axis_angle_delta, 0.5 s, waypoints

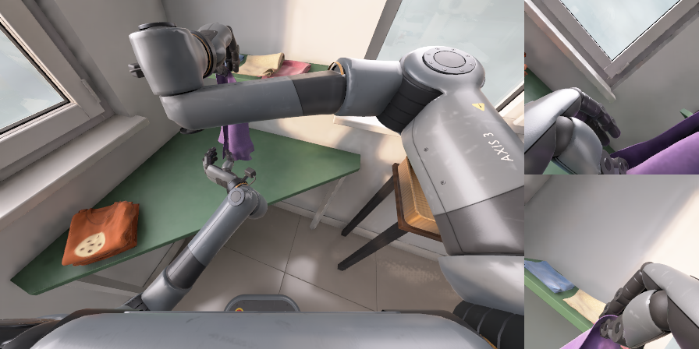R 598 93 1235, 63 -16 -76, 74 -17 65, 0, tips 16 39 124, 24 51 125, 6 53 126, -13 48 121. L 556 140 992, 100 5 -2, 5 -100 -4, 26, tips 17 -26 124, 25 -68 125, 6 -68 124, -14 -68 121. Base. Head 0 50. Camera 127 0 1398, 64 0 -77, 0 -100 0

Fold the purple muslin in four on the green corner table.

right position: 0.0 0.0 0.0; rotation: 0.52 0.59 -0.62 0.1; thumb: 0.4 3.1 -1.4; index: -0.2 -1.9 -0.9; middle: 0.0 -1.2 -0.6; ring: 0.0 0.0 0.0
left position: 0.4 0.1 0.0; rotation: 0.03 0.69 -0.72 0.1; gripper: 2.6; thumb: 0.0 0.0 0.0; index: 0.0 -0.1 0.0; middle: 0.0 0.0 0.0; ring: 0.0 0.0 0.0
base: 0.0 0.0 0.0
